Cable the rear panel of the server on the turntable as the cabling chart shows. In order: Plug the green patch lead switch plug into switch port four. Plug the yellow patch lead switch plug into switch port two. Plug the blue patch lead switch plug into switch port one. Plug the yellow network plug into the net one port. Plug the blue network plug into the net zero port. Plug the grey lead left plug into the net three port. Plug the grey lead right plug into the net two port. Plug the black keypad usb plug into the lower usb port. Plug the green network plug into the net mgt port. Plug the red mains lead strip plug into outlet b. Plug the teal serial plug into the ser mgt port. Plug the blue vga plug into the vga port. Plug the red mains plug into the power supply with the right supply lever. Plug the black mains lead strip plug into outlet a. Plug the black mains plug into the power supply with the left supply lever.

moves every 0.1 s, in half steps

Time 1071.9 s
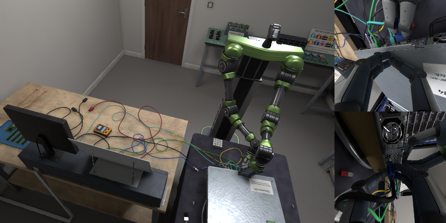C545 R657799417439498421501400502007t500489644i512513647m488513646e658775541 L648787405446584506569548446000t500505642i512493646m488495647e707738488

R500504498489498505500 Lt500487493i500511495m500511494
R500502498486500502500 Lt500477486i500519490m500519488
R502502498488500498500 Lt500477485i500521488m500521487
R502500498488500498500 Lt500481488i500520489
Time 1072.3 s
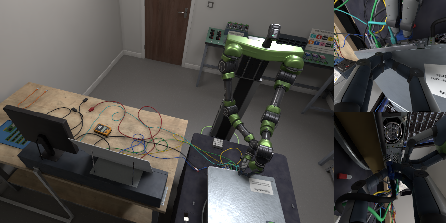C545 R657800417439492421502400509007t500489644i512513647m488513646e658775542 L648787405446584506569548446000t500496638i512496644m488499644e707738488

R502498498492500497500 Lt500483490
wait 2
Lt500487492i500516492m500516492
Lt500492496i500511495m500511495
Lt500498499i500506498m500507498
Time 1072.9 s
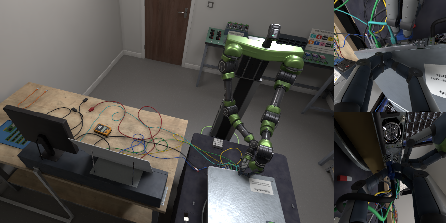C545 R657800417439490421502401511007t500489644i512513647m488513646e658775542 L648787405446584506569548446000t500496639i512496645m488498645e707738488

Lt500503502i500501500m500502500
R500498500 Lt500508503i500497501m500498501
R500498502 Lt500507503
R500496504502502500500 Li500498501
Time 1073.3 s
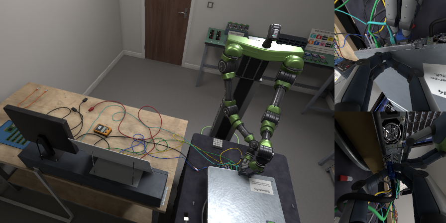C545 R657800417439490421502401511007t500489644i512513647m488513646e658775542 L648787405446584506569548446000t500500640i512495645m488497646e707738488

R503494506508506497500 L500504504
R505492505514510496500 L500508504i500498501
R505490505517514494500 L500512504t500506502m500498501
R504492503517512494500 L500514504
